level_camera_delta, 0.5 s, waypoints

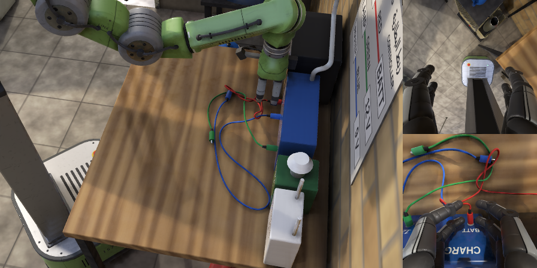R 156 859 778, -3 100 0, 19 0 98, 22, tips 18 -20 145, 18 18 145, -18 18 146, -18 -18 145. L -257 796 1179, 0 100 0, 56 0 -83, 126, tips 18 74 147, 18 -74 147, -18 -74 147, -18 74 147. Base. Camera 934, -1 80 60, 100 1 0

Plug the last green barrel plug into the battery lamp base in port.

R501517499499500497502t500500501i500502501m500502501r500498501 L500500500 B500500500
